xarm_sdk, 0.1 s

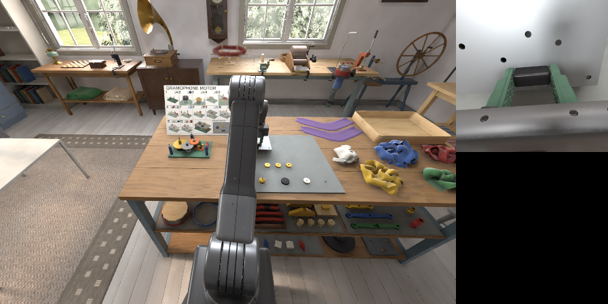R 711 -116 43, 0 0 -100, 4 -100 0, 44. Base. Head 3 41. Camera -83 3 679, 75 3 -66, 5 -100 0
arm.set_servo_cartesian([711.3, -115.7, 43.1, -180.0, 0.1, 2.1])
arm.set_gripper_position(337)
base.move(0.0, 0.0, 0.0)
head.move(2.6, 41.3)

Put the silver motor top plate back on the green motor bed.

arm.set_servo_cartesian([711.6, -115.7, 46.2, -180.0, 0.1, 2.1])
arm.set_gripper_position(259)
head.move(2.5, 41.3)
